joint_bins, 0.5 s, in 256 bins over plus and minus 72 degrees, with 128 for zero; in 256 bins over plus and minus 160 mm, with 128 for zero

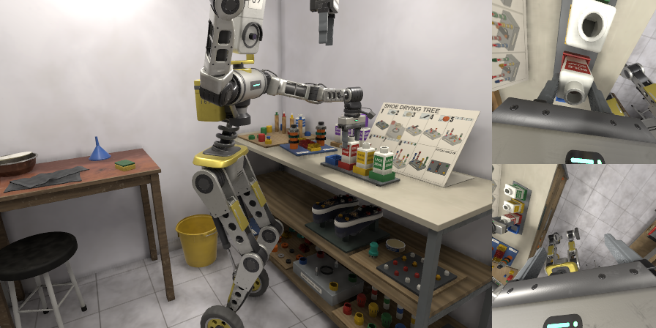R joints 158 28 -135 74 -36 106 -151, 407 -225 1295, 0 0 -100, 0 -100 0, 110. L joints 70 41 -73 97 -105 95 11, 464 189 898, 0 0 -100, -66 -75 0, 52. Torso joints 411. Base. Camera 542 -1181 1231, -36 88 -30, 93 37 -4

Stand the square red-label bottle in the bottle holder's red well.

128 128 128 128 128 128 128 255 126 128 127 127 126 126 127 110 128 128 128 128
